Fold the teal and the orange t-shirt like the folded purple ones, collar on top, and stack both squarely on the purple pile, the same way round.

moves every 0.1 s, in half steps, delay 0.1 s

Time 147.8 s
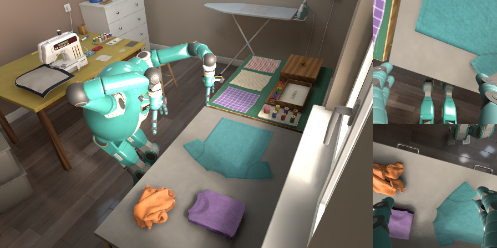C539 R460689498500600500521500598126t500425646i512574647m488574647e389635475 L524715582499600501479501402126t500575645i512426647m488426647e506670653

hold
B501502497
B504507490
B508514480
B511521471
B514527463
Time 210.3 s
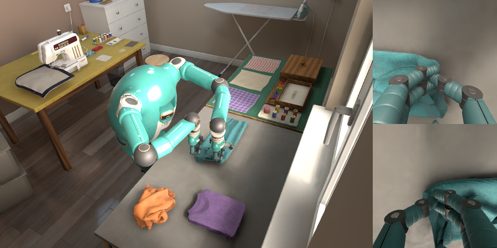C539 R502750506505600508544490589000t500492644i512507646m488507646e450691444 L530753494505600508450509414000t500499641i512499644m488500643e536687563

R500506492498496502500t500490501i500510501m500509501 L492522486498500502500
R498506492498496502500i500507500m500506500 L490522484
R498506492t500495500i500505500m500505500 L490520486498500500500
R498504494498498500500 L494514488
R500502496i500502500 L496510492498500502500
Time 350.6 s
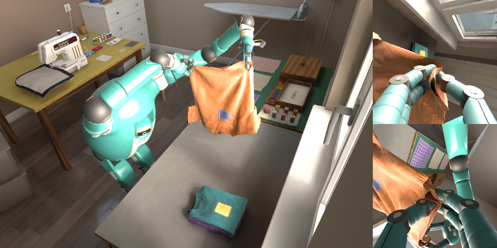C539 R500637529550550570484425564000t500495646i512504648m488504647e420628436 L562639522493556417489417445000t500507646i512495648m488496647e526658606

hold
hold
hold
hold
hold
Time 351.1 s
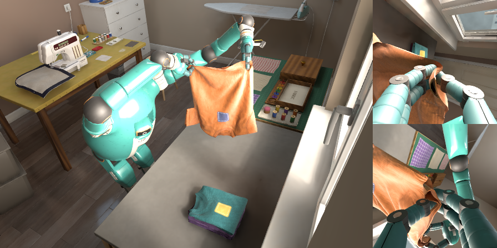C539 R500637529550550570484425564000t500495646i512504648m488504647e420628436 L562639521493556417489417445000t500507646i512495648m488496647e526658606

hold
hold
hold
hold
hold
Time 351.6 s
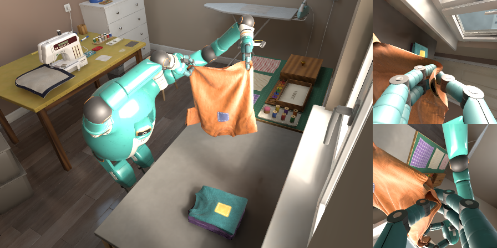C539 R500637529550550570484425564000t500495646i512504648m488504647e420628436 L562639521493556417490417445000t500507646i512495648m488496647e526658606

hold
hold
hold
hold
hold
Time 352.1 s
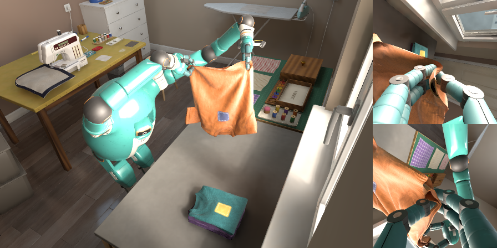C539 R500637529550550570484425564000t500495646i512504648m488504647e420628436 L562639521493556417490417445000t500507646i512495648m488496647e526658606

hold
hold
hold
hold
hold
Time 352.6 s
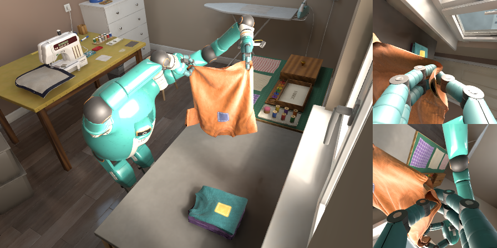C539 R500637529550550570484425564000t500495646i512504648m488504647e420628436 L562639521493556417490417445000t500507646i512495648m488496647e526658606

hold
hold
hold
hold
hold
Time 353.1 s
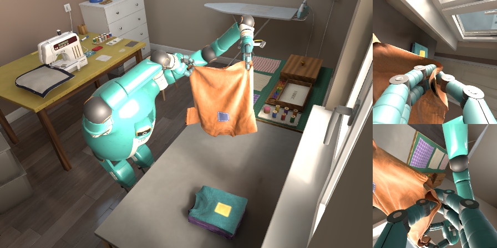C539 R500637529550550570484425564000t500495646i512504648m488504647e420628436 L562639521493556417489417445000t500507646i512495648m488496647e526658606

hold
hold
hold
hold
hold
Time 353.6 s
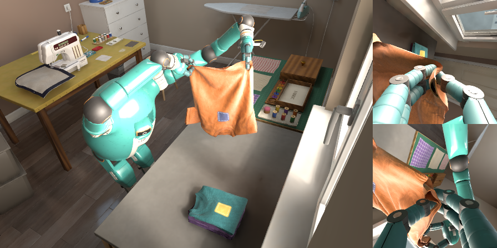C539 R500637529550550570484425564000t500495646i512504648m488504647e420628436 L562639521493556417490417445000t500507646i512495648m488496647e526658606

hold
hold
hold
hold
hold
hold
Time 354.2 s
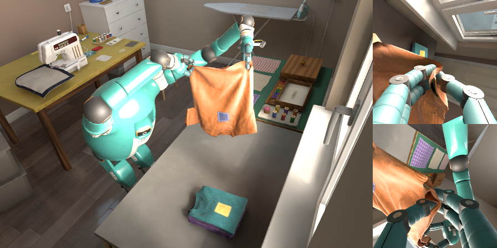C539 R500637529550550570484425564000t500495646i512504648m488504647e420628436 L562639521493556417490417445000t500507646i512495648m488496647e526658606

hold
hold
R502502508502502504500 L502500500502502496500
R506502518504504508500 L504500500502502492500
R510502530506506510500 L506502498504504486500
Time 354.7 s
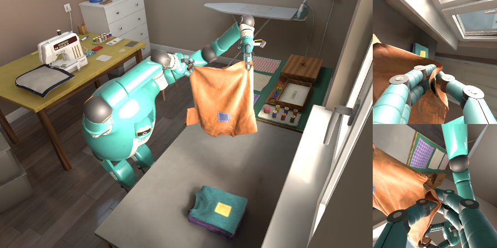C539 R500638530550551570487424564000t500495646i512504648m488504647e421627438 L562639521493557418487418444000t500507646i512495648m488496647e526658605

R514502536506506512500 L508502500506506482500
R513502540508506512500 L508502498506506480500
R513504538508508512500 L508502498506506480500
R513504538508508514500 L510502498506504480500
R513502540508506514500 L510502498506504480500
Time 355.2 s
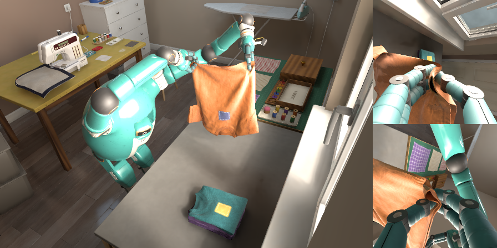C539 R504638541548552571500419559000t500495646i512504648m488504647e426623446 L565640521500562422470425441000t500507646i512495648m488496647e526656603

R515504540508506512500 L508502498506506480500
R513504540508508512500 L508502498506506480500
R513502538508508514500 L508502498506506480500
R511502538508506514500 L508502500506506480500
R512504530506506510500 L508502500506504484500m500519490
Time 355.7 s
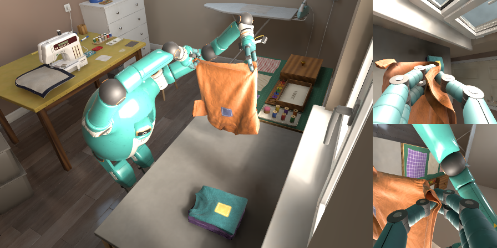C539 R508639551546553572514416553000t500495646i512504648m488503647e432621455 L567641521507566425453436439000t500507646i512495648m488497647e525655602

R508502522504504506500 L506502498504502488500
R504500512502502504500
hold
hold
hold
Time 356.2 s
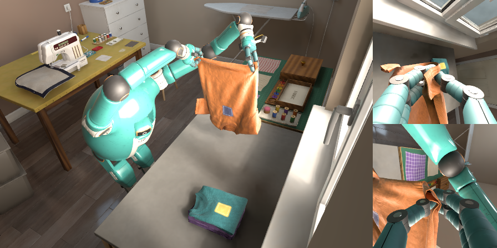C539 R509640554545553571518416551000t500495646i512504648m488503647e433620458 L568641521510567426449440438000t500507646i512495648m488497647e525655602

hold
hold
hold
hold
hold
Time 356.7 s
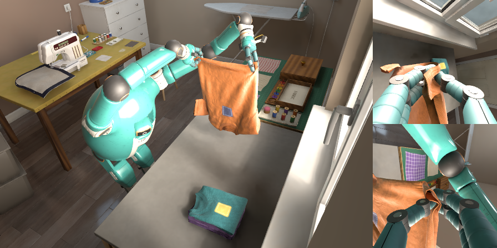C539 R509640554546553571518416551000t500495646i512504648m488503647e433620458 L568641521510567426449440438000t500507646i512495648m488497647e525655602

hold
hold
hold
hold
hold
